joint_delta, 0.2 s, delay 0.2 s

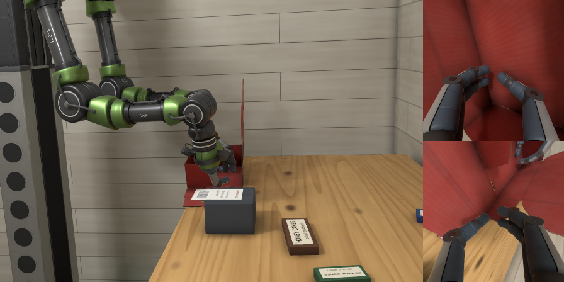R joints 14 8 85 11 -91 -82, 550 -206 851, 30 72 -62, 22 58 78, 13, tips 0 -16 146, 12 15 147, -12 14 146. L joints -21 0 90 0 -90 0, 523 51 806, 61 -23 -76, -71 27 -65, 13, tips 0 15 146, 12 -15 146, -12 -14 146. Torso joints 687. Base. Camera 673 -1435 1187, -13 97 -19, 99 12 -4

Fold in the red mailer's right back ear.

R454750113481504399501t500500500i500500500m500500500 L500503482500511499525t500525504i500500500m500500500 T499 B500500500
